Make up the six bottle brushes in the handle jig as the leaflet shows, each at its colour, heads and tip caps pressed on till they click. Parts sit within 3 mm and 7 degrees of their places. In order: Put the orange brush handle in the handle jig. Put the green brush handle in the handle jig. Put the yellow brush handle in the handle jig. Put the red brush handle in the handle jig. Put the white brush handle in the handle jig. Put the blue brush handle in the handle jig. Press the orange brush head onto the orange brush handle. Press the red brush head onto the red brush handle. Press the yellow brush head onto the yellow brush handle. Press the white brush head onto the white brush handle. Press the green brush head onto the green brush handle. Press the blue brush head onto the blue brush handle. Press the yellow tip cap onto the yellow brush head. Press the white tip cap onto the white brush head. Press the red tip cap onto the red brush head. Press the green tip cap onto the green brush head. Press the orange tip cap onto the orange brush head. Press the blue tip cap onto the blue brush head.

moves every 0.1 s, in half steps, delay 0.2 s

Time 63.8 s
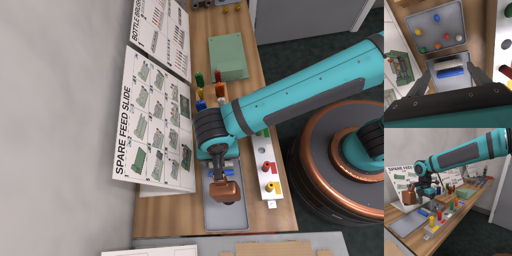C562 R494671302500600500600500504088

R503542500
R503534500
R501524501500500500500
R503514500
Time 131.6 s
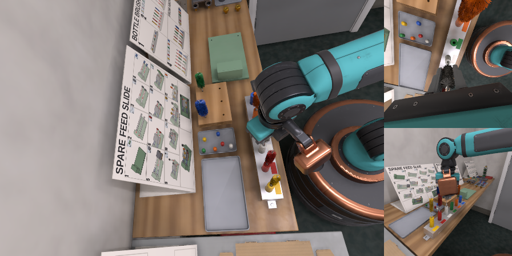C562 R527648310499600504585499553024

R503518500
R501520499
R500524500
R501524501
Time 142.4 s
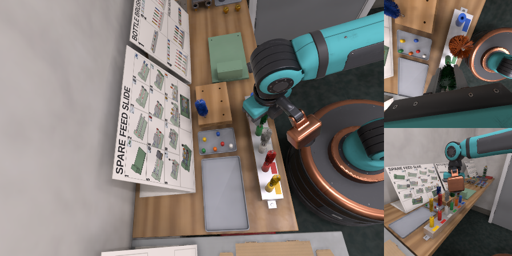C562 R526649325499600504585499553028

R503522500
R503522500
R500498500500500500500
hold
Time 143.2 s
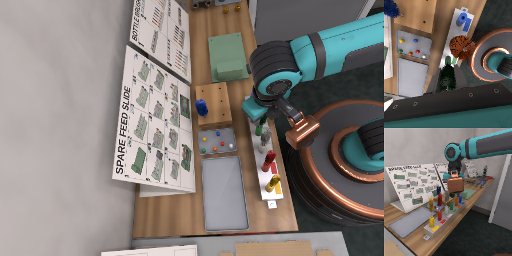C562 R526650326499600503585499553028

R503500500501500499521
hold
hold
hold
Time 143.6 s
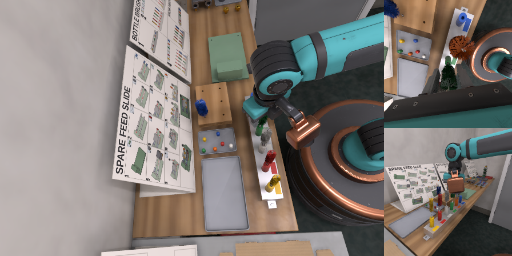C562 R526650326499600504585499553049

R503494500
R501476499
R501456499
R501438499
R503428500
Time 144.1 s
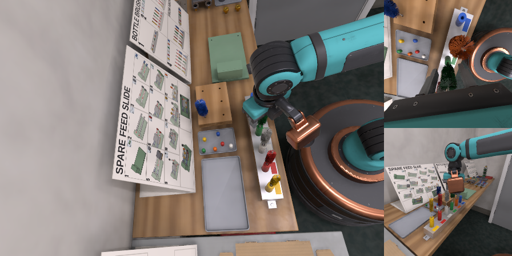C562 R526647325499600504585499553049

R500432500
R496440501
R486458506
R473470513
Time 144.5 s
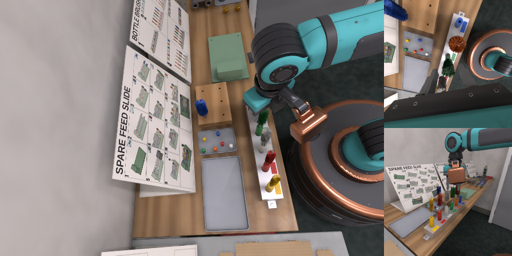C562 R526636325499600504585499553049

R456488519
R441500523
R420518530497500500500
R403528536
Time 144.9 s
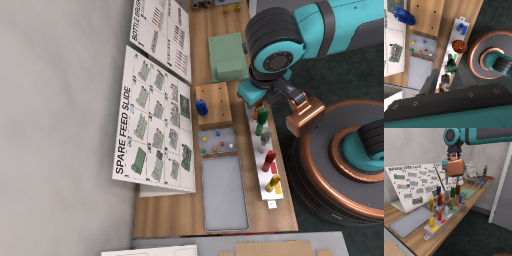C562 R521633327499600504585499553049

R390540540496500499500
R387544540
R397542536497500500500
R415536531
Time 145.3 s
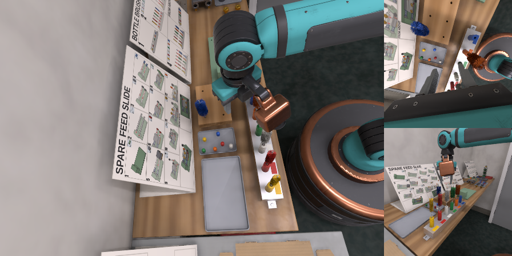C562 R504638333500600502585499553049

R435526523499500501500
R452520517
R472512509
hold
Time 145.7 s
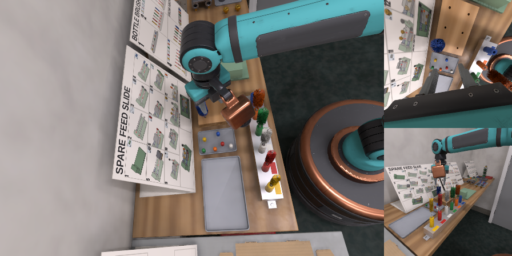C562 R488645338500600500585499553049

hold
hold
R497518508
R490540518
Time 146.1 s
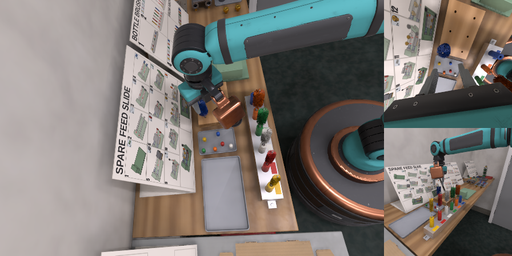C562 R487646339500600500585500553049

R485564527
R483574528
R486570528
R489560526
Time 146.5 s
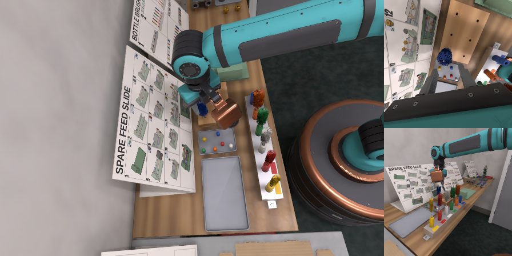C562 R484657343500600500585500553049

R490546518
R494534511
R497518506
hold
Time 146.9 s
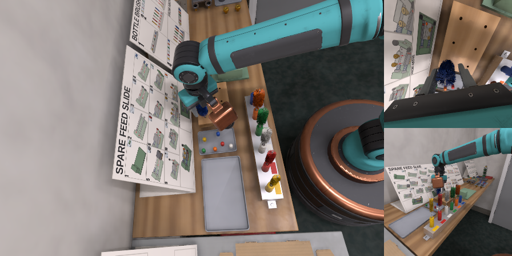C562 R482664346500600500585500553049

hold
hold
R503498500500500500460
R503498500500500500460
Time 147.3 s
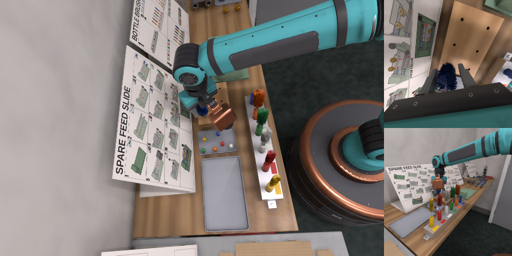C562 R482666347500600500585500553049

R503498500500500500465
hold
R501494499
R501478499
R501456499
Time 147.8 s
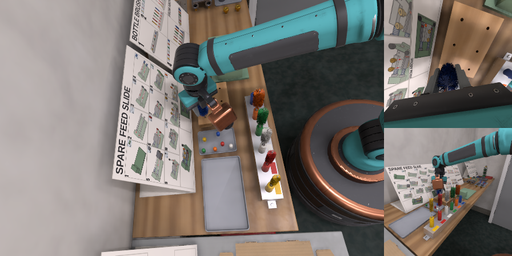C562 R482666347500600500585500553035

R503438497
R504430499
R508434500
R517442503
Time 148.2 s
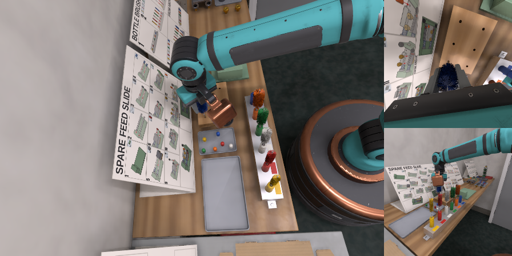C562 R482657347500600500585500553035

R534450506501500501500
R551456508
R579458514503500503500
R602458519504500501500
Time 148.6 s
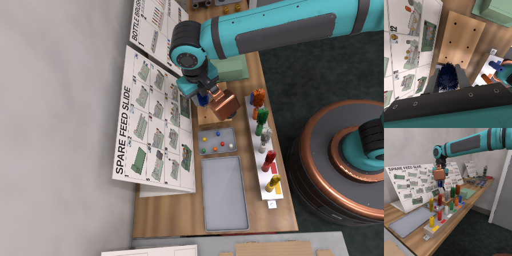C562 R488648348499600501585500553035

R619460522506500503500
R625462522506500503500
R616468519506500503500
R600474518504500501500
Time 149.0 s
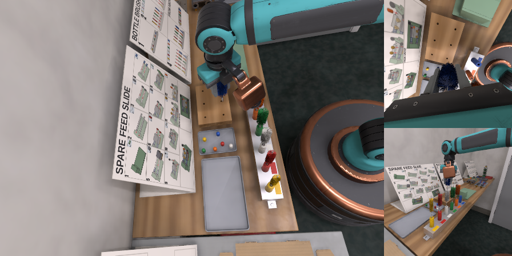C562 R504642352498600503585500553035

R581482515504500501500
R565490511
R554500508503500500500
R544508507
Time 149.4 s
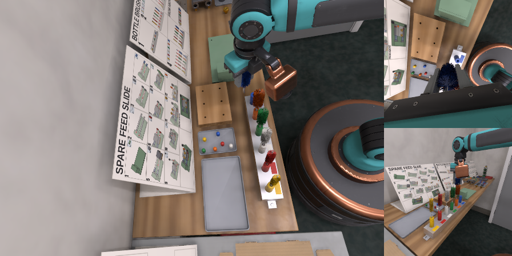C562 R519639355496600505585500553035

R531520506
R518526504
R510522501
hold
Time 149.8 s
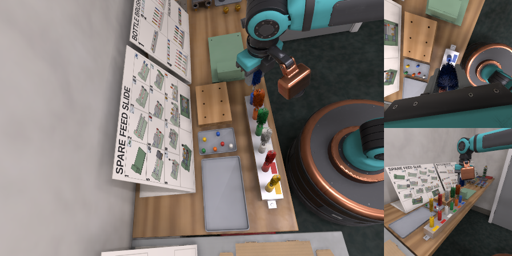C562 R525643356497600506585500553035

R503500500501500501500
hold
hold
hold
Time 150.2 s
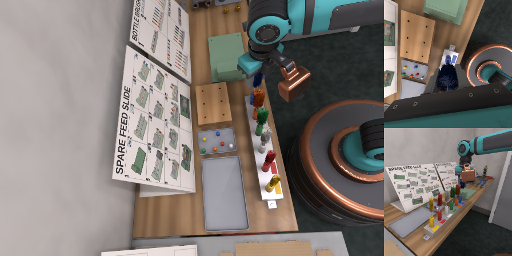C562 R525644356496600507585500553035

R501500499
R501504499
R501508499
R501512499
R501512499
R503512500
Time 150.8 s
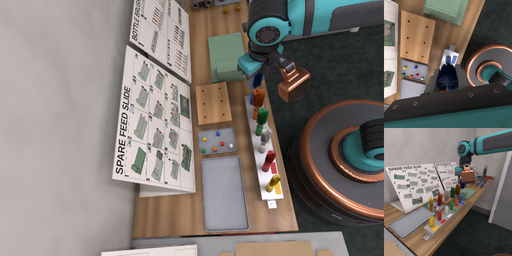C562 R525645356496600507585500553035

R503512500
R503512500
R501512499
R500514500
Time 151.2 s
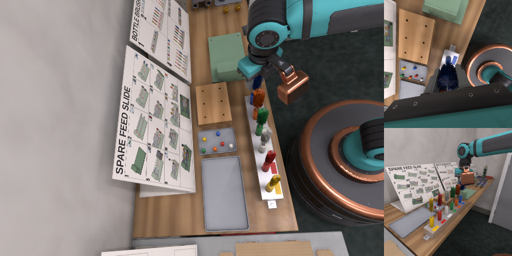C562 R525647356496600507585500553035

R501516501
R501516501
R503518500
R503522500
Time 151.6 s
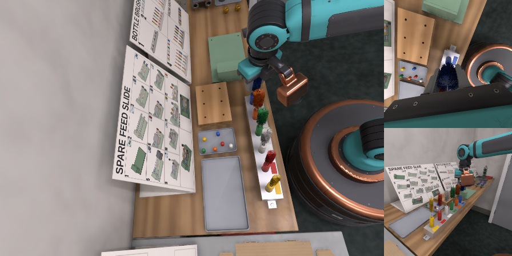C562 R525649356496600507585500553035

R503526500
R501524501
R501522501
hold
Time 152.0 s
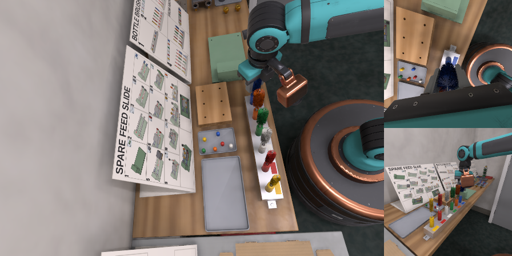C562 R525650356496600507585500553035

R501498501
hold
hold
hold
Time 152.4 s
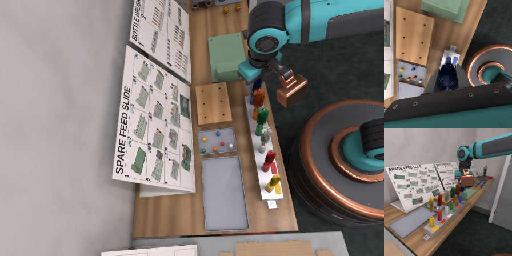C562 R525650356496600506585500553035

hold
hold
R503500500501500499514
hold
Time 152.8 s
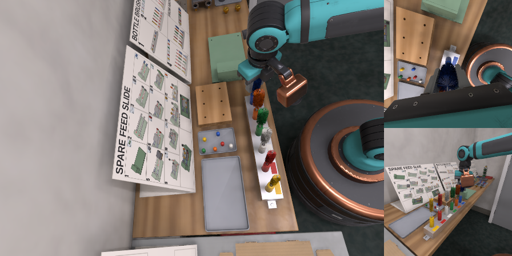C562 R525650356496600506585500553036

hold
hold
R501490499
R501470499
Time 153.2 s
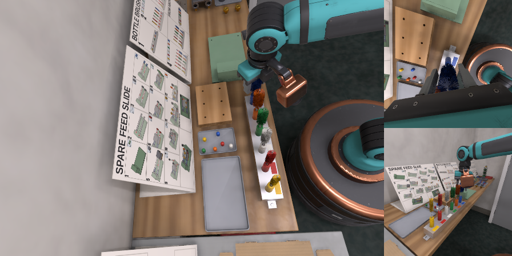C562 R525650356497600507585499553049

R503448497
R503430497
R503424497
R500430494
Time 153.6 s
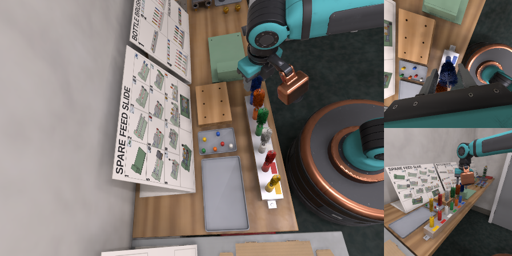C562 R525642355497600507585499553049

R493440490500496500500
R483456483500492497500
R469470475500488494500
R455486466500484494500
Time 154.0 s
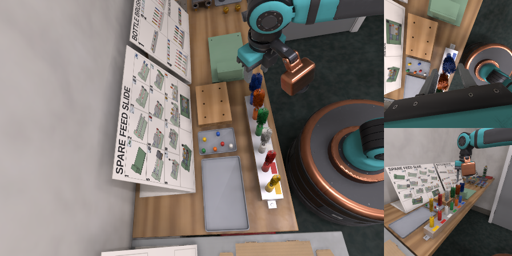C562 R524633354497600507584499555049

R440504458499478493500
R428526451499470493500
R412548444497464492500
R404570441496458490500
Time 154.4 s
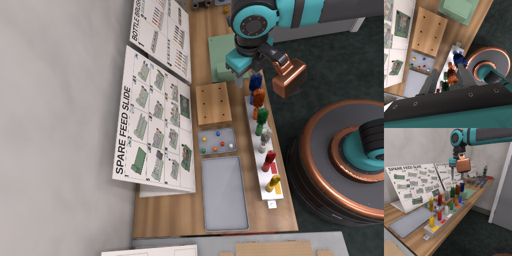C562 R515633347500600506576496565049

R401584438494456492500
R401594438493452493500
R406596441493452496500
R416596448493454499500
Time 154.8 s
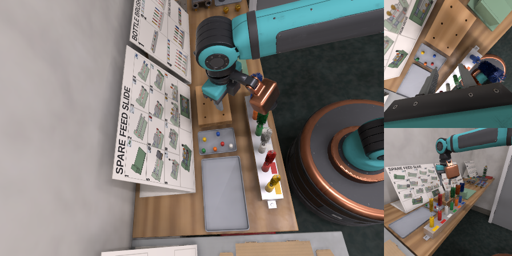C562 R496649336505600504554494584049

R432592455493458501500
R449584463493464504500
R463572469494470509500
R476558479497476508500
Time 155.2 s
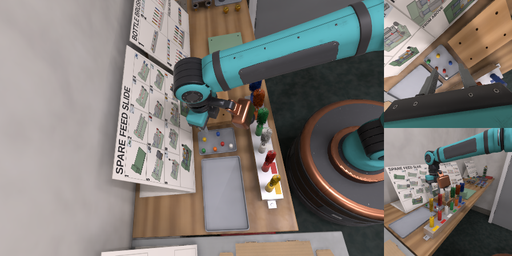C562 R484664328504600501532497595049

R486542486497482508500
R491524492499490504500
hold
hold
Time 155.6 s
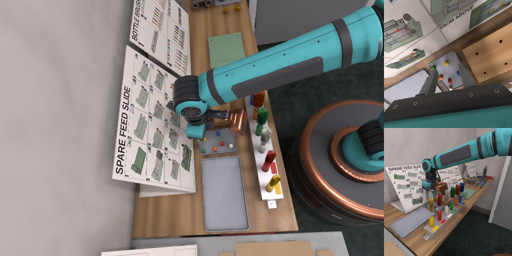C562 R481672326500600500522500597049

hold
R503496500500500500474
hold
hold
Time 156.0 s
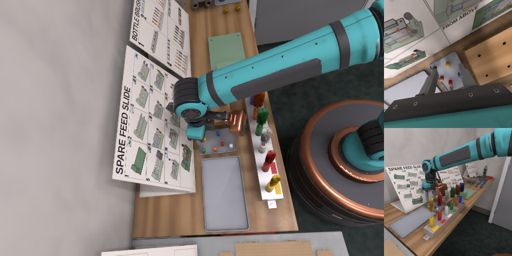C562 R481672326500600500522500597024

hold
R503500500
R503510500
R503526500
R501534499
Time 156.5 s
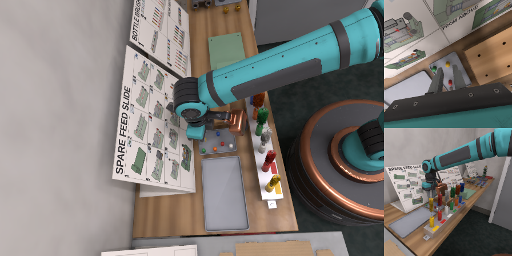C562 R481673326500600500522500597023

R501536499
R501530499
R504524499
R503514500
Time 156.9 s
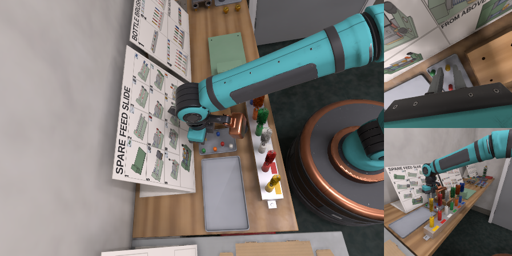C562 R481679326500600500522500597023

hold
hold
R501498499
hold
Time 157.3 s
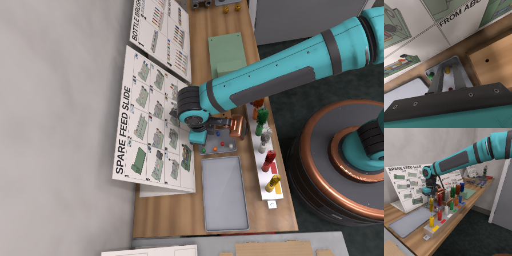C562 R481681326500600500522500597023

hold
R501498499500500500477
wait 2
R503496500
R503488500
